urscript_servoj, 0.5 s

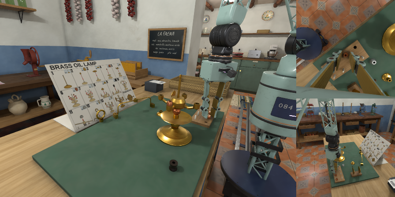R joints 37 41 130 0 10 -82, 492 -348 58, 0 0 -100, 70 -71 -1, 32. Torso joints 162. Camera 1180 -260 355, -79 -50 -35, -55 84 3
servoj([0.6451, 0.7115, 2.2645, 0.0005, 0.1713, -1.4254])
rq_move(209)
set_torso([0.162])

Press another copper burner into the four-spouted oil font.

servoj([0.6449, 0.7194, 2.2657, -0.0003, 0.1603, -1.4245])
rq_move(240)
